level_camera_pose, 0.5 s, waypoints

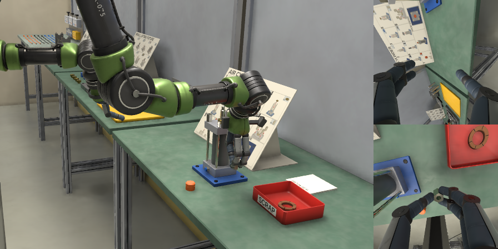R 154 466 1157, 0 100 0, 34 0 -94, 5, tips 0 -10 144, 12 14 147, -12 10 146. L -170 382 1393, 67 56 48, -64 77 0, 80, tips 0 49 145, 12 -48 147, -12 -48 147. Base. Camera 569, 1 30 95, 100 -4 0
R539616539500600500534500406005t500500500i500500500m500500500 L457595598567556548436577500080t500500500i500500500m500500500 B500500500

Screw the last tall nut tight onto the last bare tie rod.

R537587544500600499532500405000t500513494i500486494m500490496 L458595598567556548436577500080
